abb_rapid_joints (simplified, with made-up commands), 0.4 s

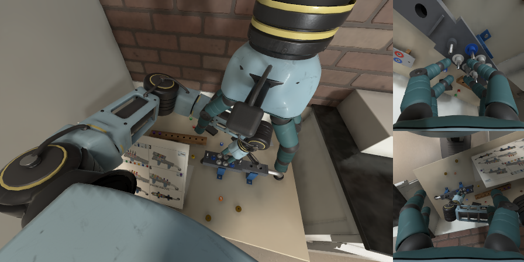R joints 137 11 -85 100 138 -94 3, 264 40 1315, 0 0 -100, 0 100 0, 112, tips 19 -66 131, 19 66 131, -19 66 131, -19 -66 131. L joints 82 16 -103 95 -109 89 -123, 438 54 956, 12 25 -96, -90 43 0, 26, tips 19 21 131, 19 -21 131, -19 -17 132, -19 17 131. Torso joints 804. Base. Camera 118 38 1497, 52 31 -80, 50 -86 0
T_ROB_R: MoveAbsJ [136.9,11.3,-85.4,100.2,137.8,-93.9,2.6], v10, fine, tool0;
T_ROB_R: g_MoveTo 111.7;
T_ROB_R: Set_thumb [18.6,-65.8,131.2];
T_ROB_R: Set_index [18.6,65.7,131.2];
T_ROB_R: Set_middle [-18.6,65.7,131.2];
T_ROB_R: Set_ring [-18.6,-65.7,131.2];
T_ROB_L: MoveAbsJ [81.9,16.0,-103.1,95.3,-108.6,88.9,-122.7], v10, fine, tool0;
T_ROB_L: g_MoveTo 26.2;
T_ROB_L: Set_thumb [18.7,21.5,131.0];
T_ROB_L: Set_index [18.6,-20.9,131.1];
T_ROB_L: Set_middle [-18.6,-17.0,131.6];
T_ROB_L: Set_ring [-18.6,17.3,131.4];
Set_torso [804.5];
Set_base [0.0,0.0,0.0];

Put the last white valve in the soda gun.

T_ROB_R: MoveAbsJ [137.0,11.3,-85.4,100.2,137.9,-93.9,2.6], v10, fine, tool0;
T_ROB_L: MoveAbsJ [82.8,16.3,-102.4,96.2,-107.9,89.8,-122.6], v10, fine, tool0;
T_ROB_L: g_MoveTo 11.0;
T_ROB_L: Set_thumb [18.7,16.5,130.2];
T_ROB_L: Set_index [18.6,-14.3,129.8];
T_ROB_L: Set_middle [-18.6,-12.0,129.8];
T_ROB_L: Set_ring [-18.6,12.4,129.6];
